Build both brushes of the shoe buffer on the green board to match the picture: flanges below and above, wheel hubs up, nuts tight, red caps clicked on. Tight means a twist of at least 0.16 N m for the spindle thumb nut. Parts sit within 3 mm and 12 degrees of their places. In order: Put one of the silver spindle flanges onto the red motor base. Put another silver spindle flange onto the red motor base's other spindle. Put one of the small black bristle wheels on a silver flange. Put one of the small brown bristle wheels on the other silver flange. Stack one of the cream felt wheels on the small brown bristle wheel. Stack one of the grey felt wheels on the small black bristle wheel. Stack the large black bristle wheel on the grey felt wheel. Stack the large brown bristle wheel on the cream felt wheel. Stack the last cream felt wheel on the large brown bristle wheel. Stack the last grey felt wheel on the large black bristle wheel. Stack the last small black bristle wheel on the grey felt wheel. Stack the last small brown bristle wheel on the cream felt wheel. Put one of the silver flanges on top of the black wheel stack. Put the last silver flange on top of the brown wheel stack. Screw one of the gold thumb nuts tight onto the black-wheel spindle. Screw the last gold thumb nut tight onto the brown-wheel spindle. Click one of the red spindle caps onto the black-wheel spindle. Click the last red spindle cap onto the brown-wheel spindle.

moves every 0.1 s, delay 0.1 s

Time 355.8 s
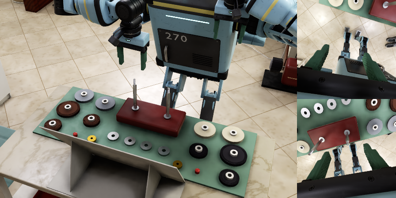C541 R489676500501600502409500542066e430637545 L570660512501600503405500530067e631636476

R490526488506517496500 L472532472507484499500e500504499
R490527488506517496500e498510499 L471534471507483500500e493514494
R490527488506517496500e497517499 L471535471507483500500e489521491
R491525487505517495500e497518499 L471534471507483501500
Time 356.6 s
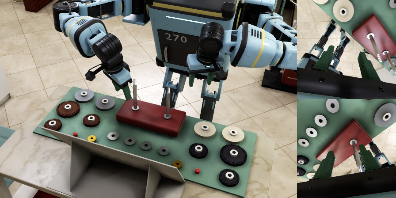C541 R480699488520597515442500581054e427652544 L546691487496597525402501479054e625649472

R491527488503517494500 L470535471506483503500
R491527488503517494500 L470534471507482504500
R492527488503517493500 L470535471507482504500
R493527488502517493500 L470535471506483504500
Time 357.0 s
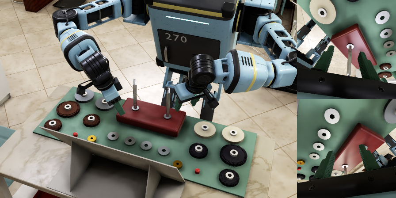C541 R477710483533593513465500594054e426660545 L533706475484593532411501454054e619660470

R492528488501518493500 L470535471506483505500
R492527488501517493500 L470535471506482505500
R493524490500515494500 L473532474505484505500
R495521492500513495500e497510506 L478527479503487505500
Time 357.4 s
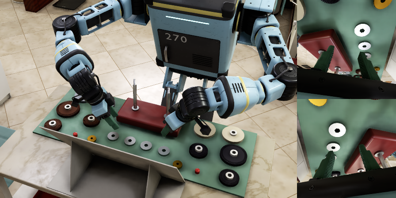C541 R473722477546589505490499600054e424668547 L521722463471589535425501433054e611670470

R497515495500509497500 L486519487502491503500
R499508498499505498500 L492510493501494502500
L496504497
R500501500
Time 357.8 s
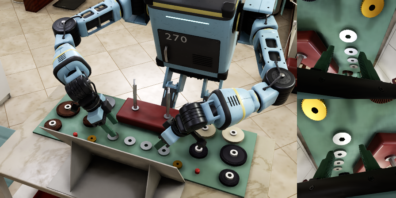C541 R472728476550587499502500600054e423672549 L516729458463587533434500425054e606676471

R500500499
hold
hold
L500505500
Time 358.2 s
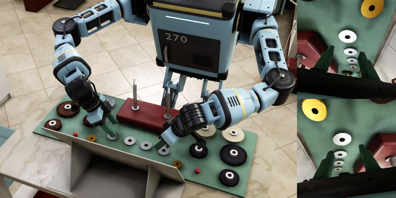C541 R472728475550587499502500600054e423672550 L516730458463587533434500425054e606676471

L502515500
L502522500
L502523500
L501519500
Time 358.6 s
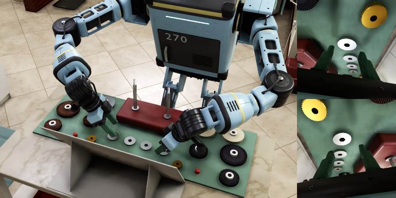C541 R472728475550587499502500600054e423672550 L516737458463587533434500425054e606679471

L500512500
L500506500
hold
hold
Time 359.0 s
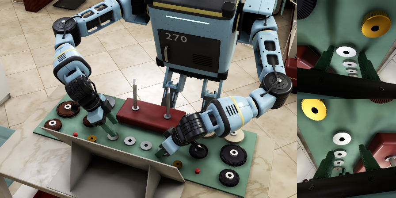C541 R472728475550587499502500600054e423672550 L516740458463587533434500425054e606681472

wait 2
L500502500
L500500500499500500460
L500499500499500500460
L500499500500500501460
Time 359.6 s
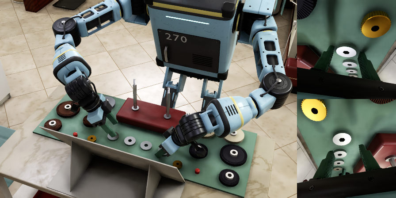C541 R472728475550587499502500600054e423672550 L516740458463587533434501425053e606681472

L500499500500500501460
L500498500
L500489500
L501477501
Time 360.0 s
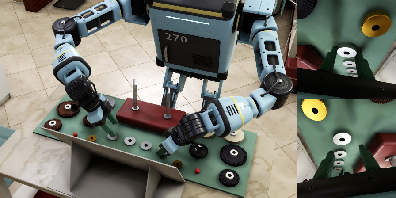C541 R472728475550587499502500600054e423672550 L516739458462586533434500425040e606681472

L500464506
L500455511
L500452515
L501452517
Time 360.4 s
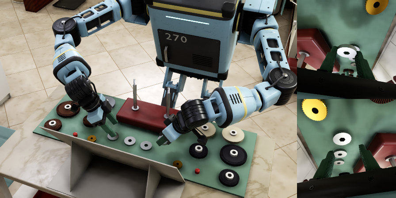C541 R472728475550587499502500600054e423672550 L516725460462586533434499425040e609674470

L501453520e506475498
L503455523
L503457526
L504461530501501499500
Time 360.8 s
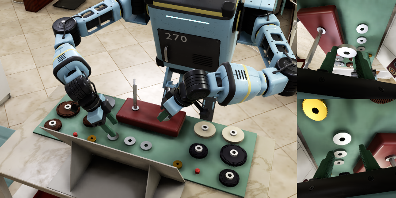C541 R472728475550587498502501600054e424671550 L517704468462587532434499425040e612664469

L506468534
L507478536
L506490534
L504500529
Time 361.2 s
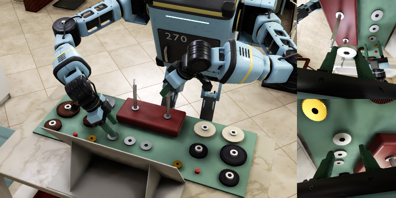C541 R472728475550587499502500600054e424672550 L519690483463587533434500425040e615657470

L503503519
L502502510
L500501504
hold
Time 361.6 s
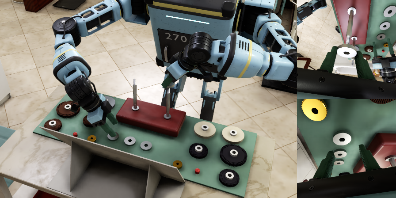C541 R472728475550587499502500600054e424672550 L521690492463587533434500425040e617657470

hold
hold
R500502499 L500505498500495500500
R499504498501500500500 L501509497500490500500e508499501
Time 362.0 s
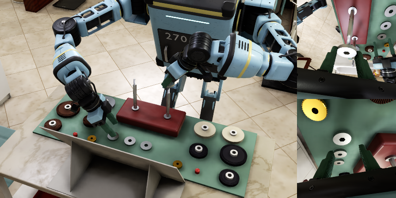C541 R472728475550587499502500600054e424672550 L520690492462586533434500424040e616658470

R499505498 L501513498500493500500e507501501
R499505498 L500516499
R498506497 L500521499500499500500
R498507497 L500524499
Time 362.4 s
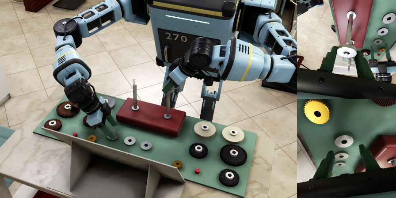C541 R471730474550587499502500600054e425672549 L520697491460587530441500419040e619659470

R499506498 L500526500
R500506499 L500529499
R500506500 L499529499
R500506500 L499528498
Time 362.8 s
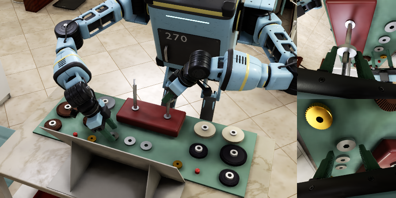C541 R471733473550587499502499600054e425674548 L521709491459587529441500419040e620665470

R500506500 L499528498
R500506500 L499529498
R499506500 L499529498e500511501
R499505500 L499527498
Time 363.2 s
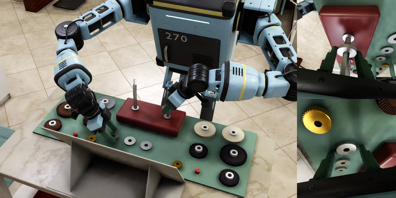C541 R471735474550587499502500600054e426675548 L521721492460586530441500419040e620672471

R499503500 L499519497
L499510497
R499503500 L499504497
hold
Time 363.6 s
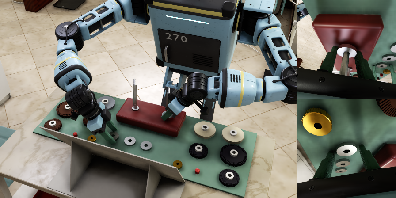C541 R471736474550586499502500600054e426676548 L521728492460586530441500419040e620675472

L499502497
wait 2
R499501500
R499499500501500500460 L499502497499500500514
R500499499500500500460
R500499499500500500460 L499501499
R500499500500500500490
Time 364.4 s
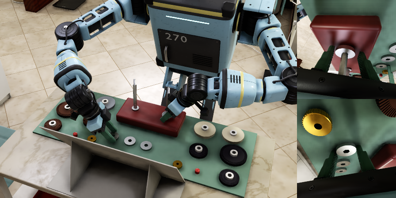C541 R471736474550586499502500600040e426676548 L521729491460587530441500419054e620676472

R500498500500500500490 L501498501
R500489500500500500490 L504491498
R501478500 L508484494
R503464503 L512482489500501500500
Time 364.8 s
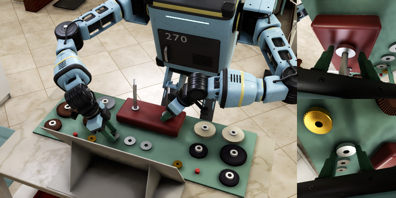C541 R471734474550586499502500600040e425675548 L521727491460587529441500419054e620675472

R506455507 L517485483500502500486
R509451510 L521492475500502500500
R510452513 L525502469500502500500
R512453515e493476508 L526508466500503500500
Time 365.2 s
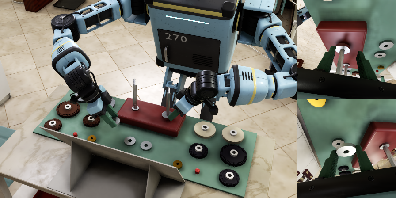C541 R473718476550587499502500600040e422667550 L527721485460587530440500420047e627672472

R513455517 L526511465500503500500
R514457520 L525514465500503500500e512502504
R516459523 L524517467500502500500e509502504
R519467526 L520515472500502500500
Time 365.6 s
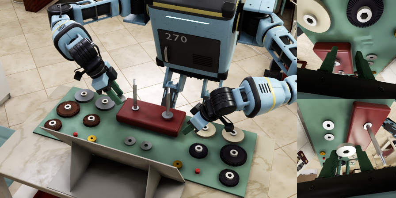C541 R479695484550587499502500600040e419657554 L540726468461586532436500423040e634673475

R521477529 L515512479
R520490528 L509509487
R517498524 L505505493
R511502516
